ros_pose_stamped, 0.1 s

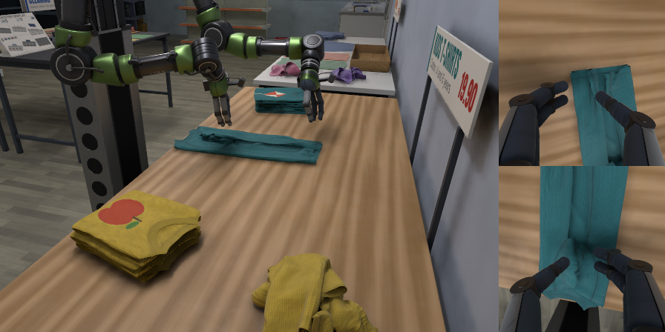R 339 -17 106, 15 14 -98, 20 -97 -11, 35, tips 0 -27 145, 12 25 146, -12 25 146. L 604 97 100, 22 -24 -94, -23 -95 19, 40, tips 0 29 145, 12 -28 147, -12 -28 146. Base. Camera 727 -1086 504, -25 86 -45, 96 28 0
right_pose: {position: {x: 0.3387, y: -0.0173, z: 0.1056}, orientation: {x: -0.990, y: -0.094, z: -0.083, w: 0.065}}
right_gripper: {position: 0.0351}
right_thumb: {thumb_x: 0.0000, thumb_y: -0.0269, thumb_z: 0.1453}
right_index: {index_x: 0.0115, index_y: 0.0254, index_z: 0.1464}
right_middle: {middle_x: -0.0115, middle_y: 0.0252, middle_z: 0.1463}
left_pose: {position: {x: 0.6043, y: 0.0970, z: 0.1000}, orientation: {x: 0.980, y: -0.104, z: 0.127, w: 0.111}}
left_gripper: {position: 0.0400}
left_thumb: {thumb_x: 0.0000, thumb_y: 0.0290, thumb_z: 0.1451}
left_index: {index_x: 0.0115, index_y: -0.0283, index_z: 0.1468}
left_middle: {middle_x: -0.0115, middle_y: -0.0278, middle_z: 0.1464}
base: {forward: 0.0000, left: 0.0000, turn_left: 0.000}

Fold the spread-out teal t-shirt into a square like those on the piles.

right_pose: {position: {x: 0.3870, y: -0.0312, z: 0.1091}, orientation: {x: -0.986, y: -0.112, z: -0.101, w: 0.070}}
right_gripper: {position: 0.0395}
right_thumb: {thumb_x: 0.0000, thumb_y: -0.0289, thumb_z: 0.1452}
right_index: {index_x: 0.0115, index_y: 0.0279, index_z: 0.1463}
right_middle: {middle_x: -0.0115, middle_y: 0.0277, middle_z: 0.1463}
left_pose: {position: {x: 0.6112, y: 0.0962, z: 0.0919}, orientation: {x: 0.978, y: -0.136, z: 0.117, w: 0.108}}
left_gripper: {position: 0.0403}
left_thumb: {thumb_x: 0.0000, thumb_y: 0.0291, thumb_z: 0.1451}
left_index: {index_x: 0.0115, index_y: -0.0290, index_z: 0.1467}
left_middle: {middle_x: -0.0115, middle_y: -0.0274, middle_z: 0.1469}
